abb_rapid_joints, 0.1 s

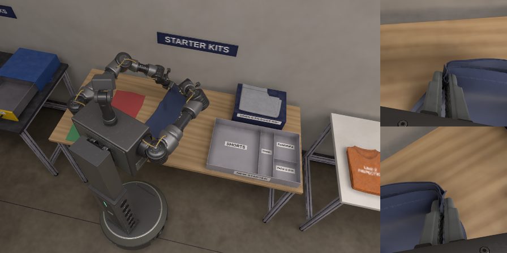R joints 98 5 -125 71 -47 -14 -21, 731 -100 198, 57 0 -82, 0 -100 0, 4. L joints 98 5 -125 72 -47 -15 -21, 730 102 200, 58 0 -82, 0 -100 0, 7. Torso joints 822. Base. Camera -450 -708 1681, 52 27 -81, 53 -85 5
T_ROB_R: MoveAbsJ [98.2,4.9,-125.4,71.0,-46.9,-14.4,-20.8], vmax, fine, tool0;
T_ROB_R: g_MoveTo 4.3;
T_ROB_L: MoveAbsJ [98.5,5.3,-125.3,71.8,-46.8,-14.6,-20.8], vmax, fine, tool0;
T_ROB_L: g_MoveTo 6.5;
Set_torso [822.1];
Set_base [0.0,0.0,0.0];

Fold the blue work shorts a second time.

T_ROB_R: MoveAbsJ [98.1,4.9,-125.4,71.0,-46.9,-14.5,-20.8], vmax, fine, tool0;
T_ROB_R: g_MoveTo 0.0;
T_ROB_L: MoveAbsJ [97.9,5.7,-124.1,71.6,-47.5,-15.3,-21.5], vmax, fine, tool0;
T_ROB_L: g_MoveTo 4.3;
Set_base [-0.1,0.0,0.0];
